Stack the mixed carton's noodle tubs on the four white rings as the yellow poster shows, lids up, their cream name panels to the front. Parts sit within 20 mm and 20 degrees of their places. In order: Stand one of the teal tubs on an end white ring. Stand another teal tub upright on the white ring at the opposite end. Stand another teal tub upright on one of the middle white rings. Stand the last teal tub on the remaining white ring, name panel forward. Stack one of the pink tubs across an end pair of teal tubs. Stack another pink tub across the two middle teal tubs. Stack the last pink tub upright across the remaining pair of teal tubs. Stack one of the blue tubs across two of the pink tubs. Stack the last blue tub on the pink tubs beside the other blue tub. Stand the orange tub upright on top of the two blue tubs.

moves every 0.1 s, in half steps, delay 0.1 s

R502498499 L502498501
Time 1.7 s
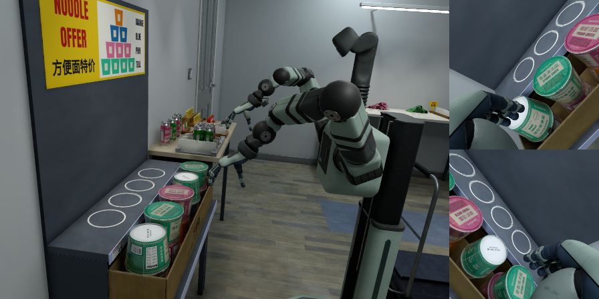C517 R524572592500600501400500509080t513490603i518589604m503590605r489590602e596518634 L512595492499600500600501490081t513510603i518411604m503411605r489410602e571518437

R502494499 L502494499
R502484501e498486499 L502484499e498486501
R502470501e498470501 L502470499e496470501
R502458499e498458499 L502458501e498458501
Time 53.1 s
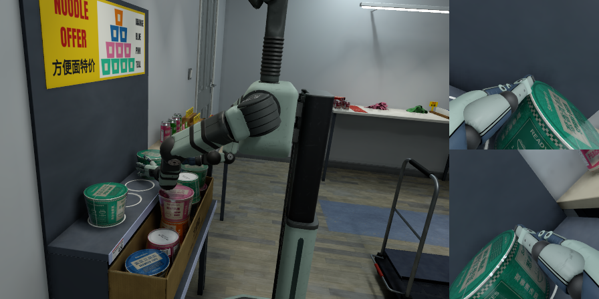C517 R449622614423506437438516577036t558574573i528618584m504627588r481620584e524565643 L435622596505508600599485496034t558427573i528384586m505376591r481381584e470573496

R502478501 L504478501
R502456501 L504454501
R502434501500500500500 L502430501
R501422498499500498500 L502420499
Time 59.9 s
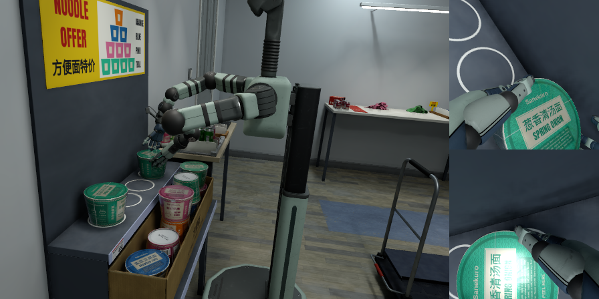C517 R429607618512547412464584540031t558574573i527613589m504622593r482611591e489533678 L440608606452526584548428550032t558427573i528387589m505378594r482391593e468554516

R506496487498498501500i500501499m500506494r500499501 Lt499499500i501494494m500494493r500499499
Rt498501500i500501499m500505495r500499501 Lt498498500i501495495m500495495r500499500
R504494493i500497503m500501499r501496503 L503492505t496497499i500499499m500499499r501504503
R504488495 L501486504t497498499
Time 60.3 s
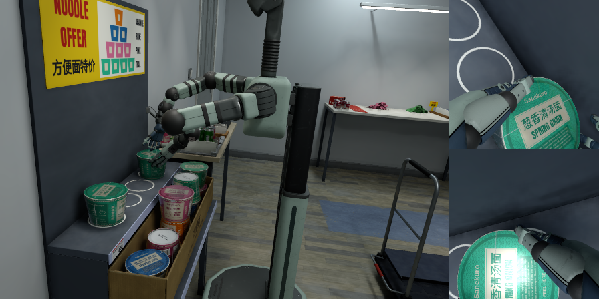C517 R429607617512547413463584540033t557574573i528614588m504626589r482612591e489533678 L440608606452527584548428551034t557426573i528383585m505375591r482389592e467555516

R504480495t498502499i499496504 L501476504t499499500
R504474495t498502499i499496503r500495503 L501470502t498499499
R506474494t498502499 L503472503
R506482494 L503480503t499500500
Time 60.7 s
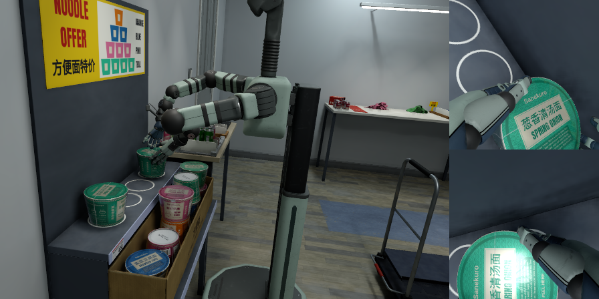C517 R429603617511547413463584540030t555576572i528613589m504625590r482611592e489531679 L440604606452527584548428551031t554423572i528383586m505376591r482389592e467554517

Rt499501500i499497503r501496503 Lt497499499
Ri499496503r501495504 L503492505t497498499
Lt497498499
Rt501499500
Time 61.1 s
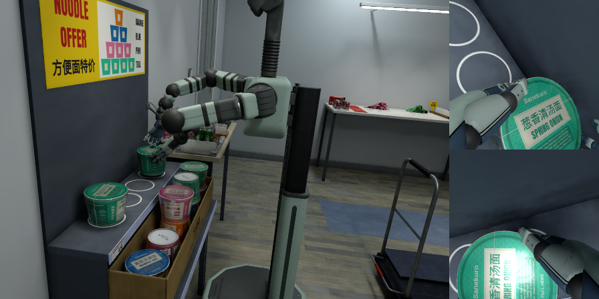C517 R429602617511547413463584540029t554577572i527612590m504625590r483611592e489530679 L440603606452527584548428551030t551422571i528383586m505376591r482389592e467554517

Rt502498500i499496503
Ri499496503
Rt499500500
Rt497502499
Rt496502499i499495504
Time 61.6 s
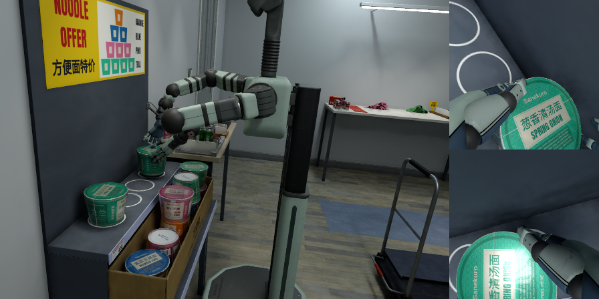C517 R429602617511547413463584540029t553577571i527611590m504625590r483610593e489530679 L440603606452527584548428551029t550421570i528383586m505376591r482389592e467554517

Rt497502499
Rt498501499
hold
hold
Rt499500500
hold
hold
Ri498496503
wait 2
R506498494498506499500r501496502 L501494502504508501500
R507496496498516499500 L498492501504518501500
R512494495496524499500 L494490498504528501500
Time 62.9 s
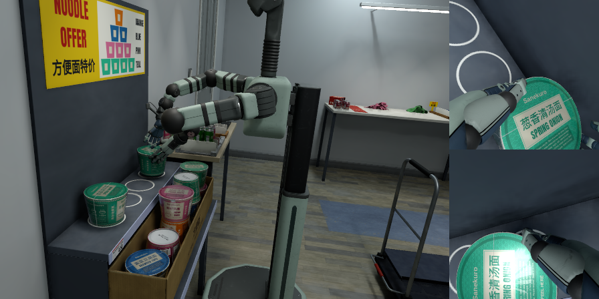C517 R429602617510547413464583541027t550578570i527611591m504625590r482610593e490530679 L440603606454527584549428550030t550421570i528383586m505375591r482389592e467553516

R513494498496532499500i499496503r502495504 L490488497504534501500
R513494498496536499500 L489488496504538501500
R511494497498538499500 L488488498504540501500
R510494495498538499500 L485490500504540501500
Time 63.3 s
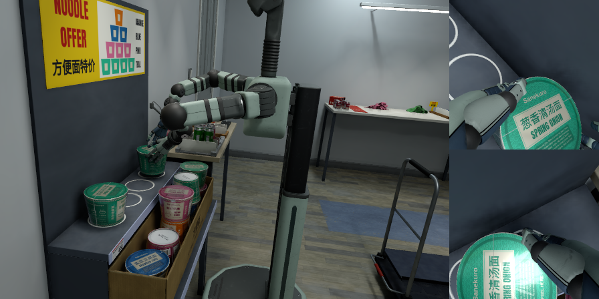C517 R430601618490547412474584548027t550578570i527610591m504625590r483610593e493531684 L438602605473527592558428538030t550421570i528383585m505375591r482389592e469548506

R510494495496536499500i498496503e506514508 L485492500504540499500
R510494495496536501500 L485490502504540499500
R508494494496538501500 L486490504504540499500
R508492494498538501500 L486490504504540499500
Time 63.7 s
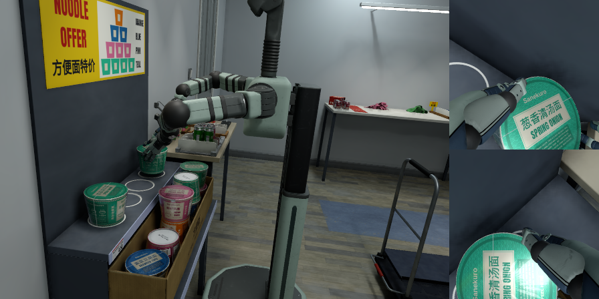C517 R431601619467547419488584554027t550578570i527610591m504625590r483610593e495532687 L435602604500527596566428521030t550421570i528383585m505375591r482389592e471545500

R507492492498536501500 L486490504504540499500i499501500
R507492492498538501500 L486492506502540499500
R505494491496538501500 L485492508502540499500i499501501
R504494493496538501500i498496503 L486492510504540499500i500504504
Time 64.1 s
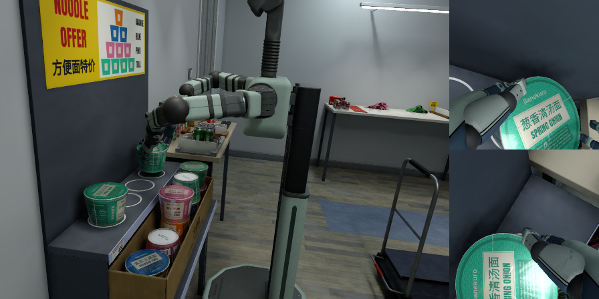C517 R432600619445548431503583555026t550578570i527610591m504625590r483610593e494532685 L431601604526527593569428501029t550421570i527383585m505375591r482389592e470542502

R504494493498538501500 L488492511504540499500i500505505
R505492491498538501500 L488492513502540499500
R503494490498536501500 L490494514502540499500i500503503r502506504
R502506492498530501500r501495503 L494504513503534497500
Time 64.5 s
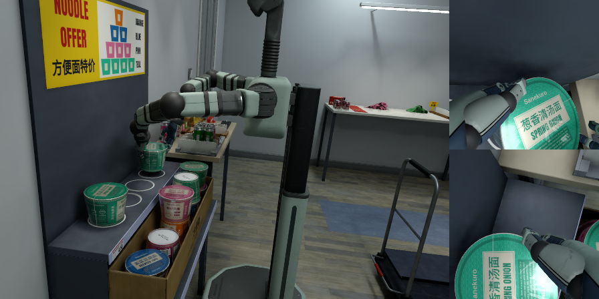C517 R433600620429548448518584552026t550578570i527610591m504625590r483610593e490531680 L427600604550527582567428482029t550421570i528385587m505376591r482389592e466540511

R500518494497524503500 L498516512503524497500
R499526496i499495504 L505528510503514497500i499503502
R499530496 L510532507502508499500i499502502r501506504
R499522496499502504500 L511524505
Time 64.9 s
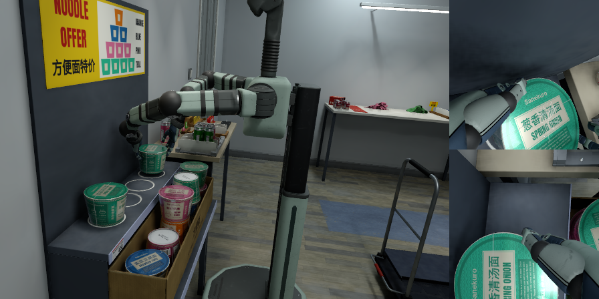C517 R433604620421547461527584548027t550578570i527610591m504625590r483609593e486532675 L425604605564527572563428471028t550421570i528385587m505376591r482390592e464542522

R499514496i498495503 L511514505m499498498
R501504496t502499501i499499501r500499501 L507506504t502501500i500501501r501501501
R504498499t506497502i500505496m500501499r499506495 L504500501t505503502i500499498m500498498r500495496
R508498502498500501500t507496502i501509492m500502498r498511491e505510510 L501498498t507504502i501497496m500499498r499491492
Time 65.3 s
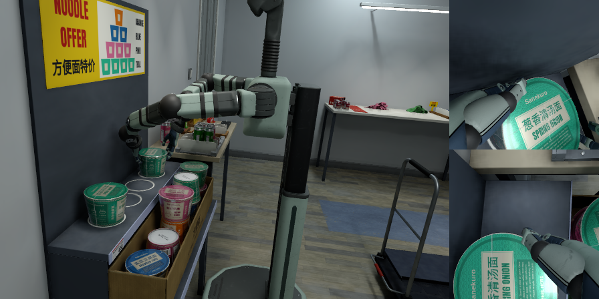C517 R433608620420547462527584548026t550578570i528609592m504625590r483608594e486535674 L425608605564527572564429470029t551421570i527385587m504375590r482390593e464544524

R510498507i501508492r498510491 L495498494t506504502i501497496r499491492
R512496508t503498501i501505495 L494496494
R511496505i500501498 L495496494
hold
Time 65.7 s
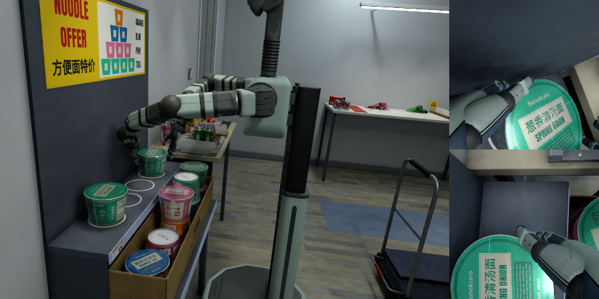C517 R435607621420547462526584547035t557574573i528618584m504627588r481619585e487535676 L424608605565526571562428469034t557426573i528382584m505376591r481381584e464545525

hold
R502498501
hold
hold
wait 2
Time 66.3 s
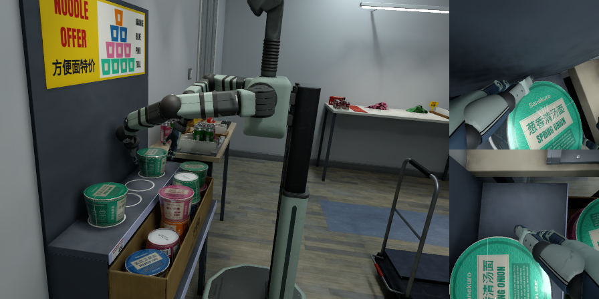C517 R435607621420546461526584547036t558574573i528618583m504627588r481620584e488535677 L423608604565526571562428469034t558426573i528382583m505376592r481380584e464545525

L504498501
hold
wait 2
R502480499 L503480497
R502460499500498500500 L504460495501498498500
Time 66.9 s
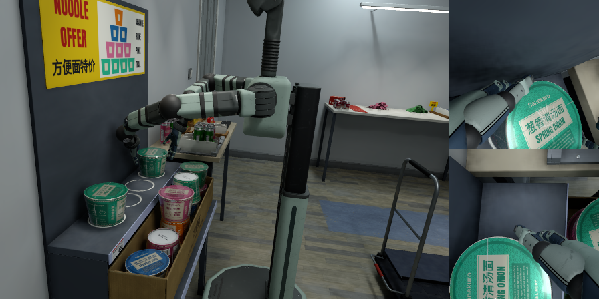C517 R435607621420547462526584547036t558574573i528618583m504627588r481620584e488535677 L424607604565526571562428469034t558426573i528382583m505376592r481380584e464545525

R502440499500496500500 L506438495
R504432499499494498500 L509432497499496498500
R504442499497488495500 L516442496495486494500
R506460500497480491500 L525464493490478491500e507484456
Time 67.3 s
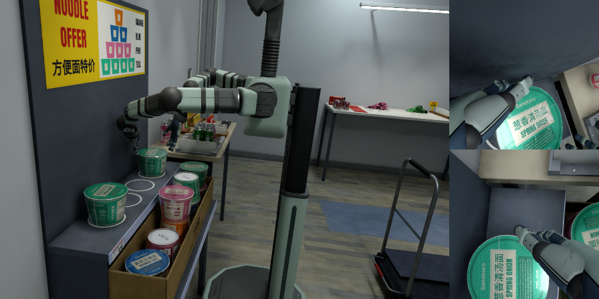C517 R436594621422547458525584548036t558574573i528618583m504627588r481620584e489528678 L424595604563525573562427472034t558426573i528382583m505376591r481380584e464537520

R506478500495474488500 L530480492489472488500e512492455
R506488500493470488500 L534490492489470488500e512494455
R509496499493470488500 L536496492489468488500
R511502497493470488500 L536500492488468486500
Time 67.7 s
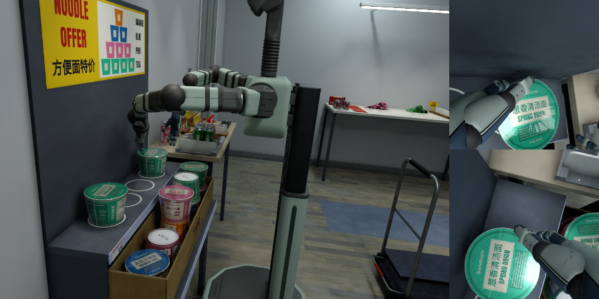C517 R437591620437552442524584549036t558574573i528618583m504627588r481620584e493525683 L430591602549526583559420491034t558426573i528382583m505376591r481380584e467534510

R511504493493470489500 L538502493488468486500
R513510491495470490500 L540508491487470488500
R518514489495470490500 L542512492487470488500
R521516486495470490500 L543514490486470485500
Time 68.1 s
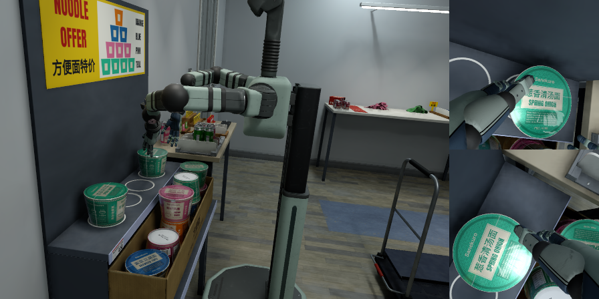C517 R440592618456553428519584550036t558574573i528618583m504627588r481620584e495526686 L437593601530530590550414512035t558426573i528382583m505376591r481380584e469533503

R527518481495472490500e494516494 L547516489484470485500
R532522476497474491500e490520491 L550518486484470485500
R538524472497474491500 L553522485484472485500
R544524467495476488500 L556524482483474480500
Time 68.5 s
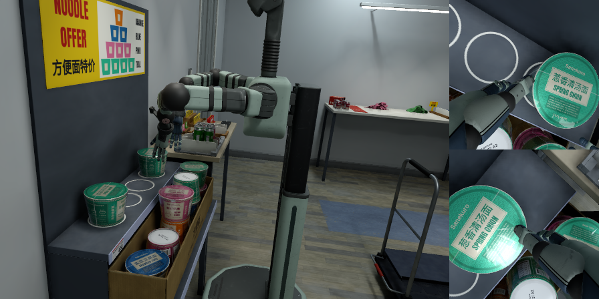C517 R445596615473553420516585551036t558574573i528618583m504627588r481620584e494529685 L445596599516537592537412529035t558426573i528382583m505376591r481380584e470532502

R542526467496478484500 L552526480484476478500
R537526467497478482500 L545524482484478476500e494510513
R530524470497478482500 L538522485487478473500e494508513
R523520474497478482500 L534522485490478472500e496504513
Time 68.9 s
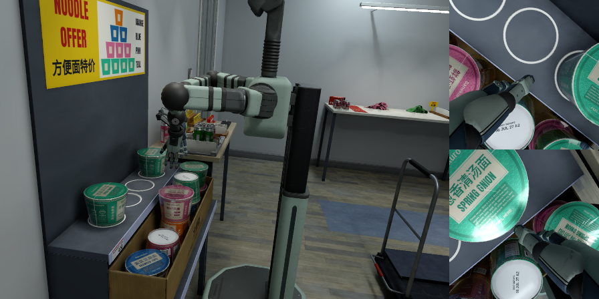C517 R454602607494553415516584551036t558574573i528618583m504627588r481620584e491532681 L456602595505546589517412545035t558426573i528382583m505376591r481380584e469532503

R518520476498478480500 L529520488490478472500e495506511
R515520477496476478500 L525518487489478474500e495510509
R513518479496476478500 L522514490489478474500e495512511
R510518480496478480500 L520516489491478474500e496510507
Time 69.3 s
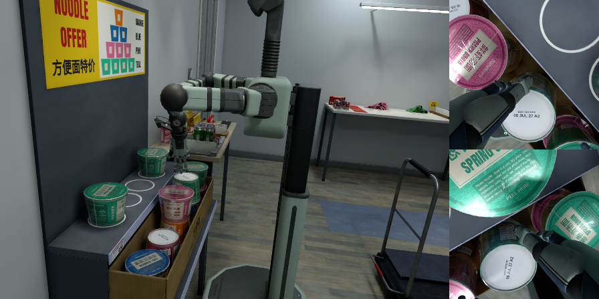C517 R459606602516550415520583552036t558574573i528618583m504627588r481620584e486534673 L461606592501552585491415552035t558426573i528382583m505376591r481380584e468533505

R507514483496482484500 L515510492494484479500e498506506
R507510490499488491500 L510506495496490486500
R506502495499494496500 L505502497498494493500
Lm500498497
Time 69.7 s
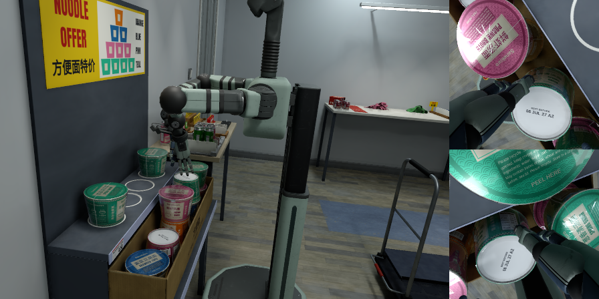C517 R461610598534545417523581553036t558574573i528618583m504627588r481620584e481535664 L464610590499557582470421554035t558426573i528382583m505375591r481380584e468535506

hold
R502500501
hold
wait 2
L501500502
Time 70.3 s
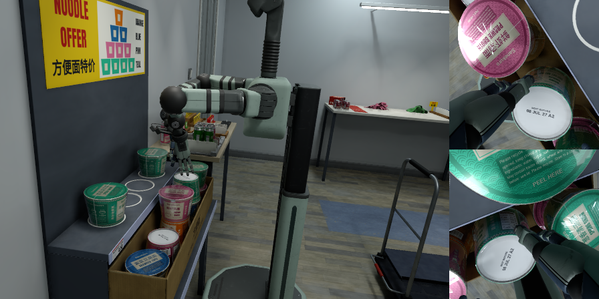C517 R461610598534544417524581553036t558574573i528618583m504627588r481620584e481535663 L464610590499557582470421554035t558426573i528382583m505376591r481380584e468535506

R503500503
hold
R502498501
L502498499
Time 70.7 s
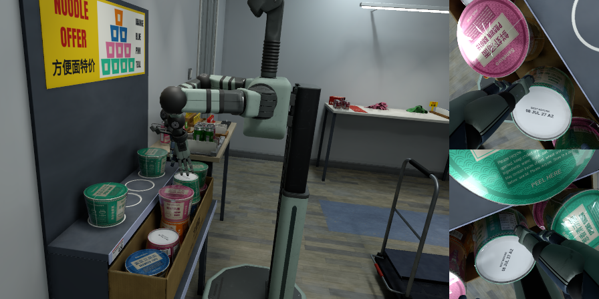C517 R461610599534544417524581553036t558574573i528618583m504627588r481620584e481535663 L464610590499557582470421554035t558426573i528382583m505376591r481380584e468535507

R502506499 L502506499
R506522495 L504522499
R506542495 L506542500
R503560497 L504560499
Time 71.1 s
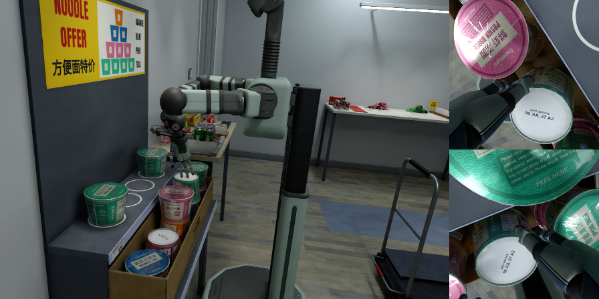C517 R461613598534544417524581553036t558574573i528618583m504627588r481620584e481537662 L464613590499557582470421554035t558426573i528382583m505376591r481380584e468536507

R502566499 L502566501
R502564499 L502564501
R504552499i499495506m500500499r501497503 L503552503i499505506r500503504
R506532495i499492508m500497502r501494506 L503530505i499508508m500501500r501507506
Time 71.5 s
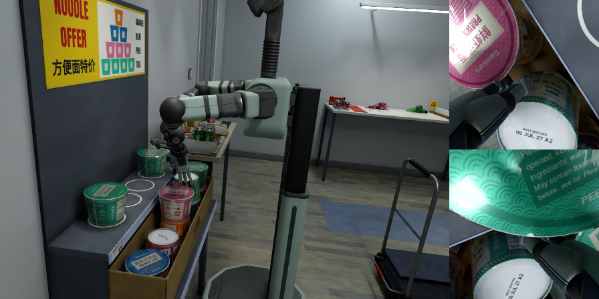C517 R461627598534544417524581553036t558574573i528618583m504627588r481620584e480544659 L464627590499557582470421554034t558426573i528382583m505376591r481380584e467544509

R504514493i498487511m500494505r501491508 L502514507i498512510m500504503r501510509
R504504493i498485510m500498501r502488509 L500502508i498514510m500505504r501510507
R505498491i500501499m501506493r502484510 L500498508i500499499m501494493r501512508
Ri500501500m501506494r500502499 L499496510i499500500m501494493r500499500
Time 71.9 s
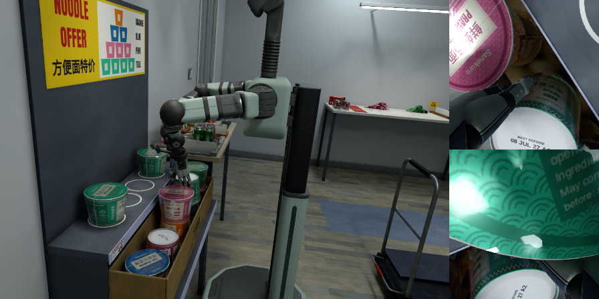C517 R461630597534546418524580554029t558574573i527610591m504623593r482610592e480547657 L465630590499558581470422555029t558426573i527391592m504379594r482390592e467546511

Ri499499501m500503496r500503499 L499496510504500501500i499501501m501495495r500499500
Ri499495504r500500501 L500496508t499500500i499505504m500499498r501502502
R504492495t499501500m500499501r501496503 L500492506r501505503
R503484497m500495505 L500482506t499499500
